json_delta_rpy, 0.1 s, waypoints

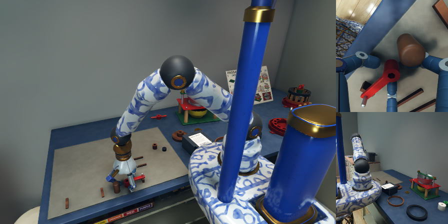R 225 419 14, 0 0 -100, 97 22 0, 43, tips 0 -29 133, 26 15 133, -25 15 132. Base. Camera -415 500 686, 82 -34 -47, -39 -92 0

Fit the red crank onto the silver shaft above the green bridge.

{"arm": {"position": {"x": -0.1, "y": 0.1, "z": 0.2}, "rotation": {"roll": -0.1, "pitch": 0.0, "yaw": -0.4}, "grip": 0.26, "thumb": {"thumb_x": 0.0, "thumb_y": 6.0, "thumb_z": 0.0}, "index": {"index_x": -5.0, "index_y": -3.0, "index_z": 0.0}, "middle": {"middle_x": 4.0, "middle_y": -2.0, "middle_z": 0.0}}, "base": {"forward": -0.2, "left": -0.5, "turn_left": 0.0}}
